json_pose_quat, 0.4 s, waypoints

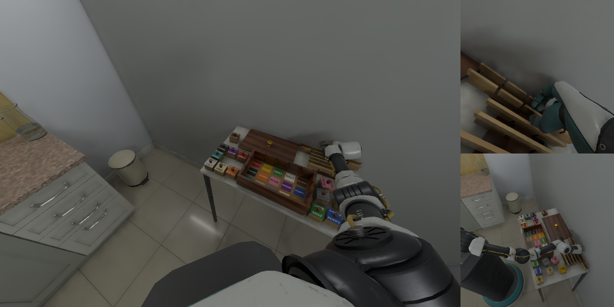R 414 -763 47, 12 -14 -98, 64 -75 18, 14, tips 15 32 125, 23 62 125, 6 62 125, -10 40 66, -21 39 60. Base. Camera 66 -35 699, 63 -23 -74, -35 -94 0
{"arm": {"position": [0.414, -0.763, 0.047], "rotation": [0.084, 0.935, 0.344, 0.031], "gripper": 0.014, "thumb": [0.015, 0.032, 0.125], "index": [0.023, 0.062, 0.125], "middle": [0.006, 0.062, 0.125], "ring": [-0.010, 0.040, 0.066], "little": [-0.021, 0.039, 0.060]}, "base": [0.000, 0.000, 0.000]}

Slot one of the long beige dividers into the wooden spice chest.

{"arm": {"position": [0.414, -0.763, 0.044], "gripper": 0.005, "thumb": [0.015, 0.038, 0.125], "index": [0.023, 0.058, 0.125], "middle": [0.006, 0.056, 0.125], "little": [-0.021, 0.040, 0.060]}}
